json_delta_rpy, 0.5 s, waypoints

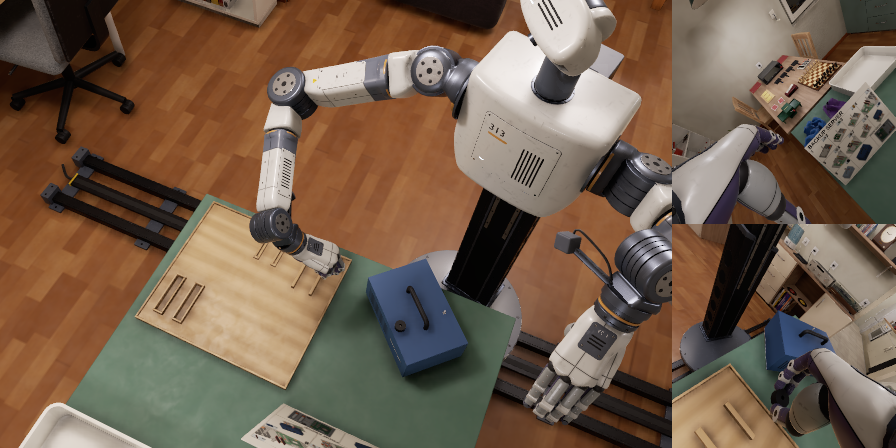R 406 -252 128, -2 5 -100, -50 86 5, 17, tips 15 31 124, 23 61 125, 6 64 125, -10 43 56, -22 42 51. L 522 259 603, 0 0 -100, -100 0 0, 96, tips 15 12 123, 21 -106 124, 4 -106 125, -13 -107 122, -28 -104 102. Base. Camera 954 171 1487, -42 -30 -86, -62 79 3

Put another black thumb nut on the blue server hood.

{"right": {"position": {"x": -39.8, "y": 124.2, "z": 27.3}, "rotation": {"roll": 0.2, "pitch": 0.2, "yaw": 34.1}, "grip": 0.02, "thumb": {"thumb_x": 0.0, "thumb_y": 10.1, "thumb_z": -3.0}, "index": {"index_x": 0.0, "index_y": -3.0, "index_z": -1.0}, "middle": {"middle_x": 0.0, "middle_y": -6.0, "middle_z": -2.0}, "ring": {"ring_x": -0.1, "ring_y": -0.6, "ring_z": 0.0}, "little": {"little_x": 0.6, "little_y": -0.8, "little_z": 0.6}}, "left": {"position": {"x": 0.2, "y": 0.2, "z": -0.2}}, "base": {"forward": 0.0, "left": 0.1, "turn_left": 0.0}}
